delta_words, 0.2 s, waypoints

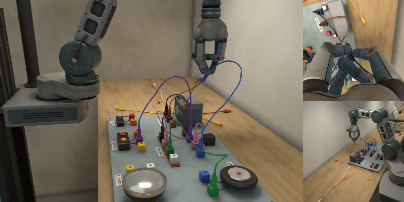R 187 177 842, 5 100 -1, 70 -4 -72, 0, tips 0 -20 157, 10 0 157, 0 -23 109, -10 0 157. Base. Camera 1247, 0 32 95, 100 -1 0

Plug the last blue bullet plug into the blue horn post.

R left 32 down 1 near 54 ccw 15 tipleft 1t500500500i497500499m500500500r502500499 B500500500
